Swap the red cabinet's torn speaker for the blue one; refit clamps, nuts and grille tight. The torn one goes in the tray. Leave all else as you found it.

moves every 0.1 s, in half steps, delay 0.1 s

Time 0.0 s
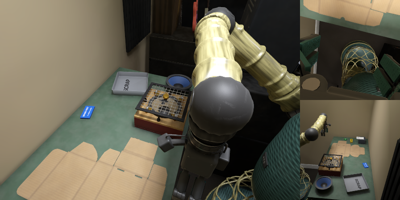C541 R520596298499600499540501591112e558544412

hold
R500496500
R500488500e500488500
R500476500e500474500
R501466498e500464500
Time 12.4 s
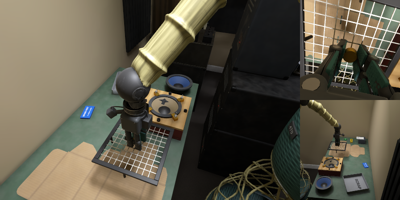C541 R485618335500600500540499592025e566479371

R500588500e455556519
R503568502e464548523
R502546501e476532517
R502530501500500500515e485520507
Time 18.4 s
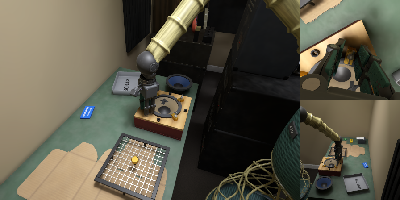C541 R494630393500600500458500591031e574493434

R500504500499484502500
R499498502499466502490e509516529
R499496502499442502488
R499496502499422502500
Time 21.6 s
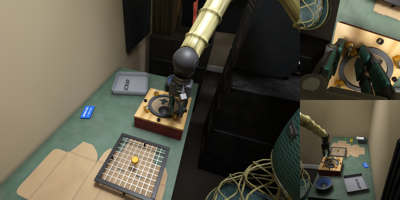C541 R526621381500600500406500534033e592485445

Re496440412
Re498446413
Re497454414
Re496460416
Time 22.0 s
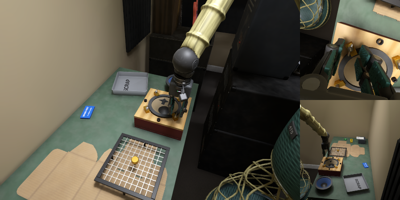C541 R526621381500600500406500534034e591471423

R500498500e496464419
Re497470422
Re495474423
Re496480426
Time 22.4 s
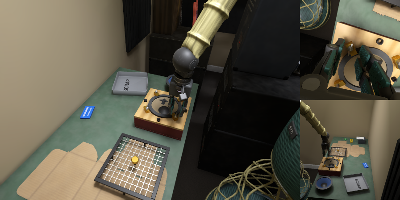C541 R526621381500600500406500534033e590466410

Re496482429
Re496486433
Re496488433
Re497490434
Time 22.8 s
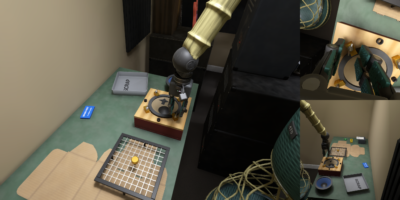C541 R526621381500600500406500534033e589462395

R502500501e495494438
Re495496441
R499498502
hold
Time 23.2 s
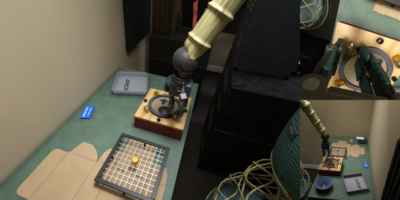C541 R526621381500600500406500534033e589460381

hold
hold
hold
R500516497
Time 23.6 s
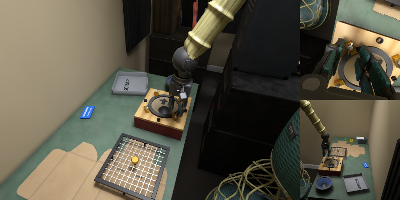C541 R526621381500600500406500534033e589460380

R500532497
R500534497
R500524497500500500467
hold
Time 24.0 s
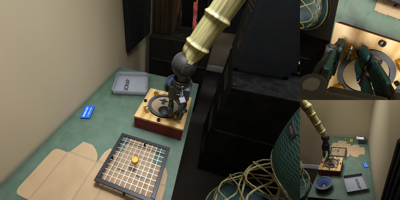C541 R526626381500600500406500534033e585463380

R501502498
R500500500
R500500500500494500500
R500500500500462500500e500500517
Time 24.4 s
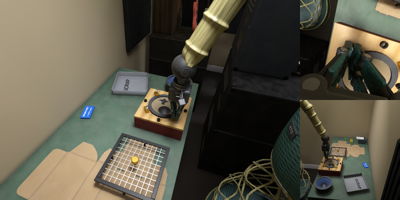C541 R526627381500600500406500534006e583464380

R500500500500426500500
R501500498500408500500
R501500498498406499500
R501500498498404499500
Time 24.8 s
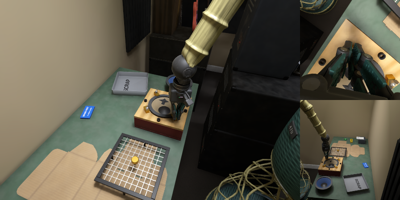C541 R526627381500600501401500489005e584464388

R501500498498406499500
R500500497498406499500e505518579
R500502497497410498500e505520577
R500502497497428498500
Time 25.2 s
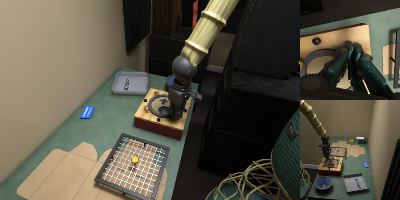C541 R526627381500600501432501427005e585467403

R500502497497450500500
R500502497497474500500
R500502497498492499531
hold
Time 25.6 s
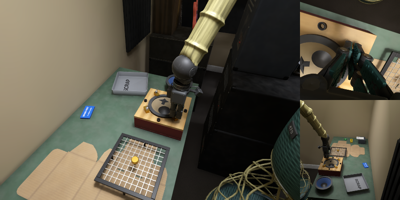C541 R526627381500600501466501406005e585470412

hold
hold
R502498501499508502500
R500498500500548500500
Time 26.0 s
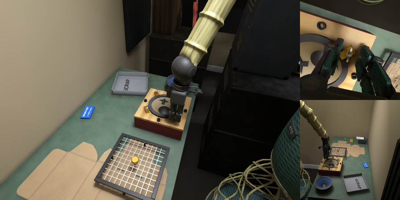C541 R526627381500600500465500406037e585470412

R500500500500590500500
R501500498500610500500
R501498498502614501500
R499498502502614501500e495482406
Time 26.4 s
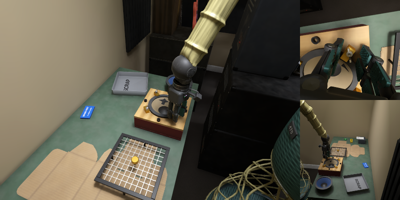C541 R526627380500600500422500438037e584467401

R500500500500612500500
R498500499500612500500
R500500500501612498500
R500498500503604500500
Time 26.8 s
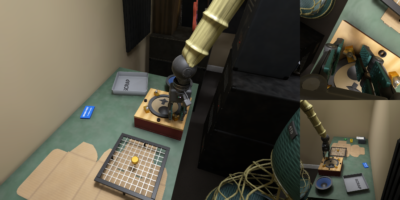C541 R526627380500600500402500519037e583464383

R500498500502594501500
R500500500500590500500e498502462
R502500501500590500500e499502484
R500500500500592500500e500500500
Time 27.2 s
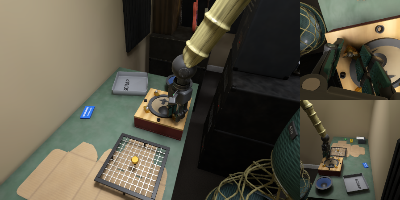C541 R526627380500600500440500580037e583464370

R500500500502592501500e499500502
R500500500502590501500e500500503
R500500500500578500500e500500500
R500500500500560500500e500500500
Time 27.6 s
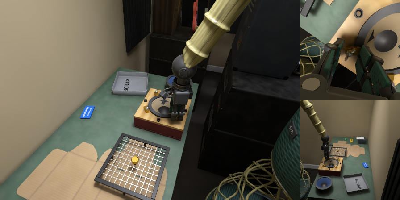C541 R526627381500600500511500599037e583464370

R500498500500538500463
R501500498500516500500
hold
hold
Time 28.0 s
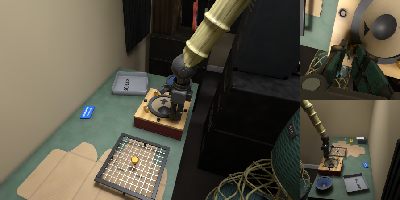C541 R526627381500600500535500594008e583464370

hold
hold
R500500500500478500500
R500500500500438500500
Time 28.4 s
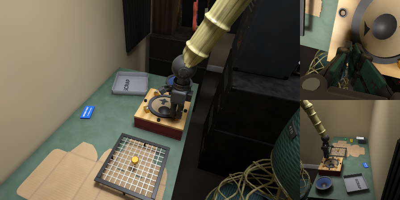C541 R526627381500600500529500596005e583464370

R500500500498410499500
R500500500498402499500
R500500500498402499500
R500500500498402499500
